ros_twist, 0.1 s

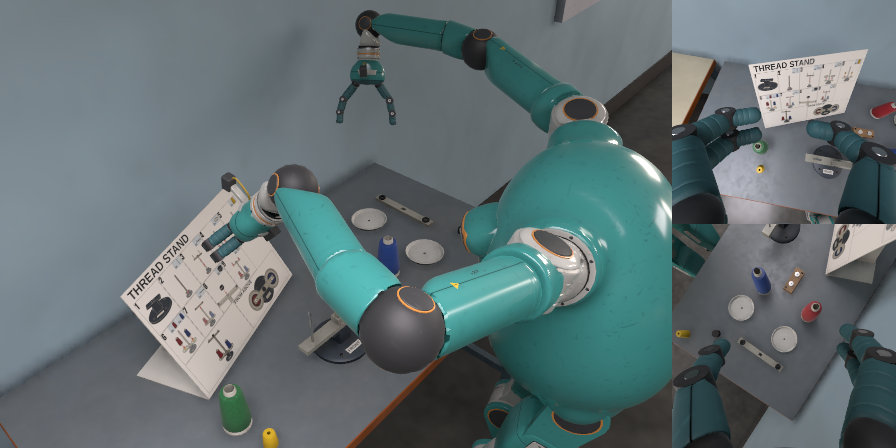R 558 -362 335, -12 44 -89, 96 28 1, 122, tips 0 -70 146, 12 68 147, -12 69 147. L 541 297 434, 70 -14 -70, -20 -98 0, 44, tips 0 31 129, 12 -30 131, -12 -30 130. Base. Camera -4 949 1088, 36 -71 -61, -91 -42 -5

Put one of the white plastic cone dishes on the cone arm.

right_twist: {linear: {x: -0.010, y: 0.018, z: -0.169}, angular: {x: -0.33, y: -0.18, z: 1.09}}
right_gripper: {position: 0.122}
right_thumb: {thumb_x: 0.000, thumb_y: 0.000, thumb_z: 0.000}
right_index: {index_x: 0.000, index_y: 0.000, index_z: 0.000}
right_middle: {middle_x: 0.000, middle_y: 0.000, middle_z: 0.000}
left_twist: {linear: {x: 0.000, y: 0.000, z: 0.000}, angular: {x: 0.00, y: 0.00, z: 0.00}}
left_gripper: {position: 0.045}
left_thumb: {thumb_x: 0.000, thumb_y: 0.000, thumb_z: 0.000}
left_index: {index_x: 0.000, index_y: 0.000, index_z: 0.000}
left_middle: {middle_x: 0.000, middle_y: 0.000, middle_z: 0.000}
cmd_vel: {linear: {x: 0.000, y: 0.000}, angular: {z: 0.00}}
